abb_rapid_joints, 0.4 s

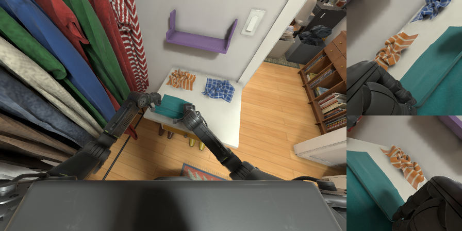R joints 12 15 -39 106 -17 -66 48, 517 -57 876, 27 -1 -96, 96 -2 27, 0, tips 13 33 105, 18 43 106, 4 39 106, -10 39 102, -24 40 92. L joints 26 20 -32 87 34 -54 -6, 583 109 872, 14 -10 -99, -82 55 -17, 0, tips 13 -32 106, 19 -41 105, 4 -39 106, -11 -39 103, -23 -40 92. Torso joints 798. Base. Head 0 57. Camera 123 27 1456, 54 -1 -84, 0 -100 2
T_ROB_R: MoveAbsJ [12.2,15.4,-39.2,105.7,-16.5,-66.0,47.6], vmax, fine, tool0;
T_ROB_R: g_MoveTo 0.0;
T_ROB_R: Set_thumb [12.8,33.5,104.8];
T_ROB_R: Set_index [18.5,42.7,105.7];
T_ROB_R: Set_middle [3.7,39.1,105.8];
T_ROB_R: Set_ring [-10.5,38.6,102.1];
T_ROB_R: Set_little [-23.6,39.6,92.1];
T_ROB_L: MoveAbsJ [26.3,19.9,-31.8,87.2,33.9,-53.7,-6.0], vmax, fine, tool0;
T_ROB_L: g_MoveTo 0.0;
T_ROB_L: Set_thumb [12.6,-32.3,105.7];
T_ROB_L: Set_index [18.8,-41.3,105.3];
T_ROB_L: Set_middle [4.0,-39.1,105.8];
T_ROB_L: Set_ring [-10.6,-38.5,102.6];
T_ROB_L: Set_little [-23.3,-39.9,92.0];
Set_torso [797.8];
Set_base [0.0,0.0,0.0];
Set_head [0.1,57.3];

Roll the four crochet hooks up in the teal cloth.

T_ROB_R: MoveAbsJ [12.2,15.4,-39.2,105.8,-16.5,-66.0,47.6], vmax, fine, tool0;
T_ROB_R: Set_thumb [14.3,47.7,99.6];
T_ROB_R: Set_index [17.0,33.7,102.6];
T_ROB_R: Set_middle [3.5,35.9,103.9];
T_ROB_R: Set_ring [-10.5,38.5,102.1];
T_ROB_R: Set_little [-23.4,40.4,92.1];
T_ROB_L: MoveAbsJ [26.2,19.7,-31.6,87.3,33.5,-53.9,-6.0], vmax, fine, tool0;
T_ROB_L: Set_thumb [13.7,-50.2,99.3];
T_ROB_L: Set_index [16.7,-31.2,101.6];
T_ROB_L: Set_middle [4.1,-34.8,103.3];
T_ROB_L: Set_little [-23.2,-39.9,92.0];
